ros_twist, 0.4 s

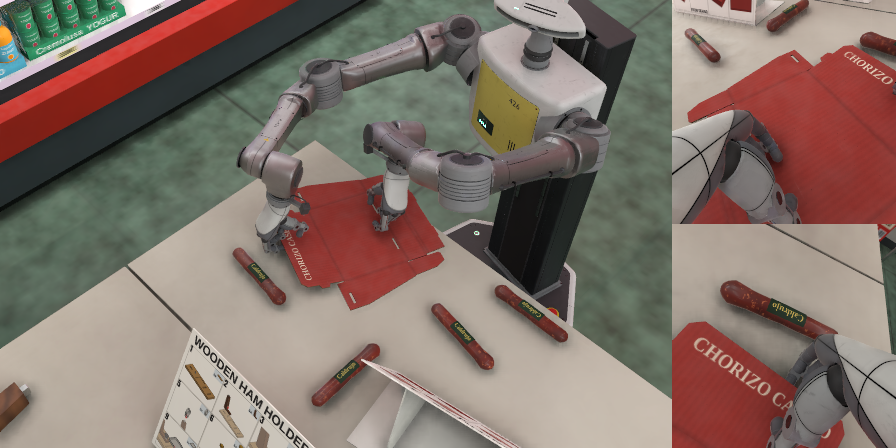R 709 -41 20, -47 6 -88, 88 -12 -47, 23, tips 15 21 122, 17 73 124, 7 47 80, -11 43 72. L 488 -22 14, 24 -42 -87, -28 -89 35, 26, tips 15 -20 122, 17 -79 122, 7 -47 80, -11 -44 72. Base. Camera 1235 1050 1512, -33 -55 -76, -86 51 0

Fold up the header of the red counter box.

right_twist: {linear: {x: -0.066, y: 0.009, z: 0.079}, angular: {x: 0.04, y: -0.29, z: -0.04}}
right_gripper: {position: 0.002}
right_thumb: {thumb_x: 0.002, thumb_y: 0.014, thumb_z: 0.000}
right_index: {index_x: 0.000, index_y: -0.002, index_z: -0.001}
right_middle: {middle_x: 0.000, middle_y: 0.000, middle_z: 0.000}
right_ring: {ring_x: 0.000, ring_y: 0.000, ring_z: 0.000}
left_twist: {linear: {x: 0.000, y: 0.000, z: 0.000}, angular: {x: 0.00, y: 0.00, z: 0.00}}
left_gripper: {position: 0.038}
left_thumb: {thumb_x: 0.000, thumb_y: 0.000, thumb_z: 0.000}
left_index: {index_x: 0.000, index_y: 0.000, index_z: 0.000}
left_middle: {middle_x: 0.000, middle_y: 0.000, middle_z: 0.000}
left_ring: {ring_x: 0.000, ring_y: 0.000, ring_z: 0.000}
cmd_vel: {linear: {x: 0.000, y: 0.000}, angular: {z: 0.000}}
